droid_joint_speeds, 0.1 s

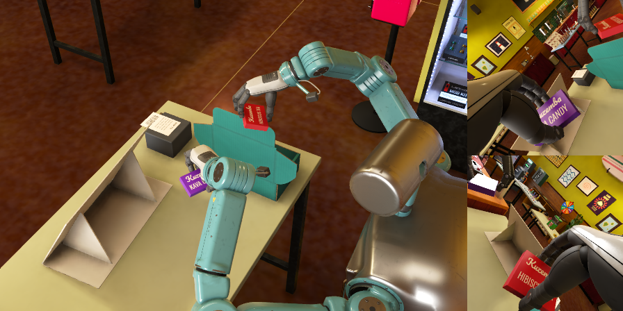R joints 115 49 -63 108 82 -76 33, 540 -152 397, 27 15 -95, 82 47 31, 59, tips 15 -7 124, 21 66 125, 4 68 126. L joints 107 36 -53 107 71 -85 37, 540 97 396, 26 -15 -95, -82 48 -31, 47, tips 15 -15 124, 21 -76 125, 4 -77 125. Torso joints 232. Base. Camera 51 879 1385, 33 -63 -71, -89 -46 -1

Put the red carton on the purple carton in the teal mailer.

[0.00, 0.02, 0.01, 0.01, 0.01, 0.00, 0.00, 0.54, 0.000, 0.000, 0.000, 0.000, 0.000, 0.000, 0.000, 0.000, 0.000, 0.01, -0.01, 0.00, 0.01, 0.00, -0.01, 0.01, 0.67, 0.000, 0.000, 0.000, 0.000, 0.000, 0.000, 0.000, 0.000, 0.000, 0.000, -0.051, -0.296, 0.31]
